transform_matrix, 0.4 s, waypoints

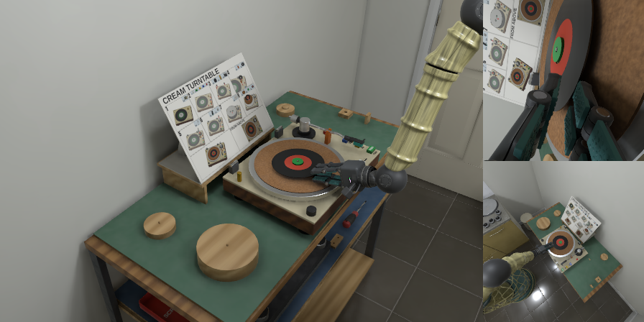R 822 -127 150, 94 -3 -35, -35 5 -94, 17. Base. Camera 391 928 1042, 45 -66 -60, -83 -56 -1
matrix: -0.051 -0.347 0.936 0.822 -0.998 0.055 -0.034 -0.127 -0.039 -0.936 -0.349 0.150; gripper: 0.017
base: 0.000 0.000 0.000

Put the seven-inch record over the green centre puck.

matrix: -0.052 -0.346 0.937 0.803 -0.998 0.055 -0.035 -0.119 -0.039 -0.937 -0.348 0.150
